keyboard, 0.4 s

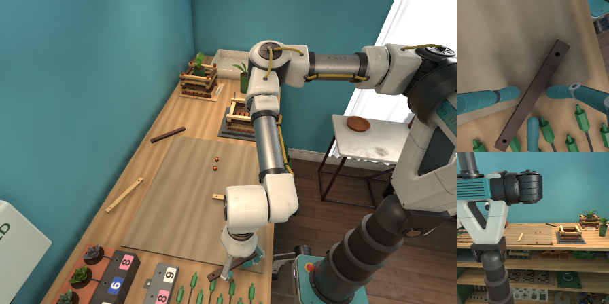R 40 694 252, 0 100 0, 49 0 -87, 38, tips 0 -26 199, 22 13 199, -22 13 200. Base. Camera 721, 2 71 70, 100 -3 0

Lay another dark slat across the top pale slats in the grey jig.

> f2 w1 x7 thumb 0 6 0 index -4 -3 1 middle 5 -3 0
